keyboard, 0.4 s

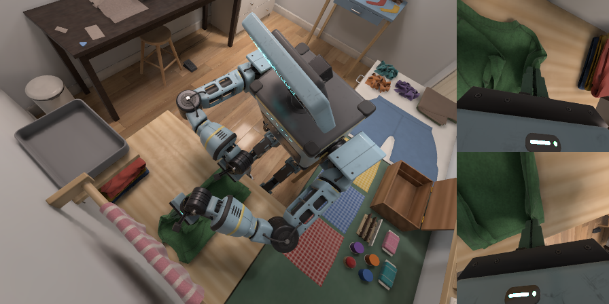R 102 887 365, -20 96 17, -73 -27 63, 2. L -94 871 167, -44 90 -5, -69 -31 66, 4. Base. Camera 1709, 12 87 47, 99 -14 0

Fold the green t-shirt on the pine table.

R> d19 f15 s16 i8 j9 x2 L> d22 f16 s20 i7 q3 j7 x3
